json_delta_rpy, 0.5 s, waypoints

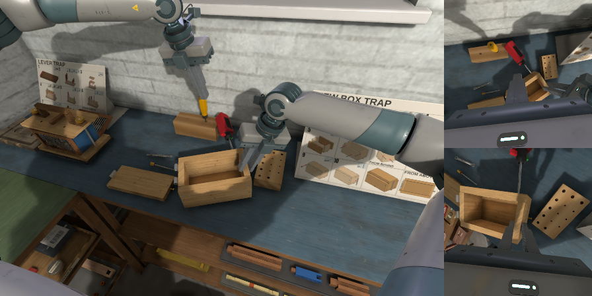R 572 -85 111, 0 29 -96, 43 -86 -26, 22. L 674 76 284, 21 -16 -96, -4 -99 15, 0. Base. Camera 131 -166 636, 67 24 -70, 30 -95 -4

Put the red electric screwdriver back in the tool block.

{"right": {"position": {"x": -1.5, "y": 2.4, "z": -10.9}, "rotation": {"roll": -10.5, "pitch": -4.9, "yaw": 1.9}, "grip": 0.00}, "left": {"position": {"x": -0.3, "y": 0.3, "z": 0.1}}, "base": {"forward": 0.0, "left": 0.1, "turn_left": 0.0}}
